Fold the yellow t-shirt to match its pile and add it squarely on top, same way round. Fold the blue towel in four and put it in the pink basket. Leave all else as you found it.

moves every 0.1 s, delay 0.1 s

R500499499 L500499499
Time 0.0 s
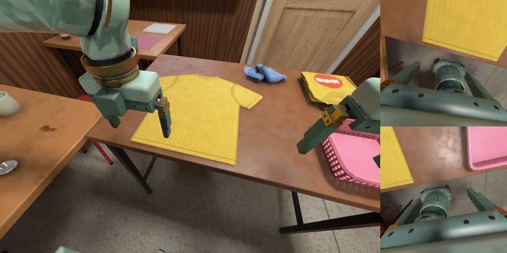C550 R563555279500600500597500477110e624520245 L473561299500600500597500477110e400512301 E513550

E490497
E466489
R500500500 L500500500 E433477
E401466
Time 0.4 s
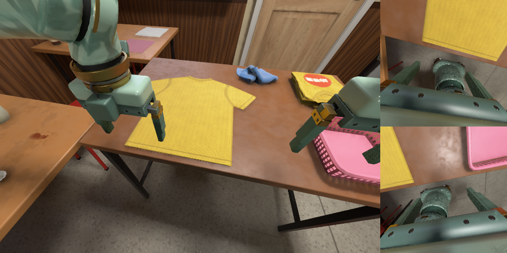C548 R557555286500600500599500489110e622521260 L465562295500600500599500489110e392513288 E506548

E380459
E373458
E384462
E411470
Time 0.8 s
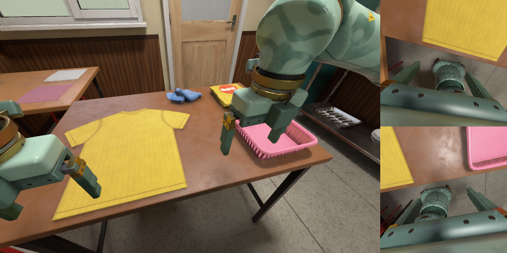C538 R522559306500600500592500539110e591524315 L437566268500600500592500540110e378517225 E476538

E447482
hold
hold
hold
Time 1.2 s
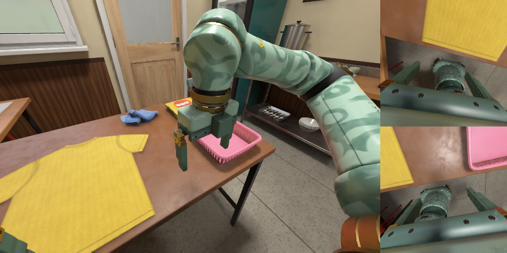C534 R507560308500600500583500555110e574526330 L431567256500600500583500556110e381518203 E466534

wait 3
E503501
E522504
E552510
E581516
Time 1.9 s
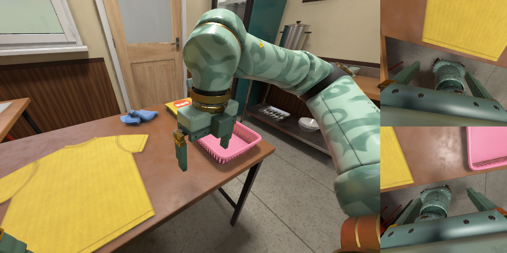C535 R511560308500600500586500552110e578526326 L432567259500600500585500552110e380518208 E468535

E596519
E589518
E562512
hold
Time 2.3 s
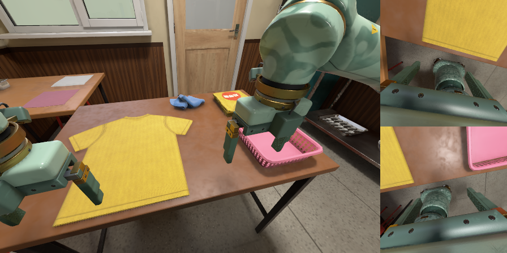C539 R539559299500600500599500517110e609524291 L448565282500600500599500517110e381516255 E490539

hold
hold
hold
hold
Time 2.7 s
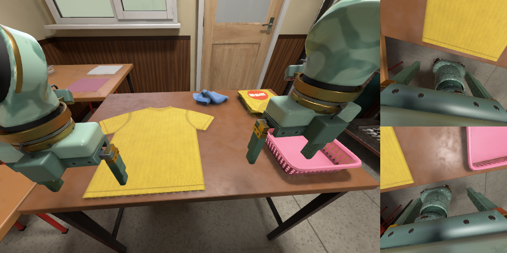C540 R544558295500600500600500509110e613524283 L452565285500600500600500509110e383516264 E494540

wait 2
B501501500
B504504500
B508508500
B512512500
B515514500
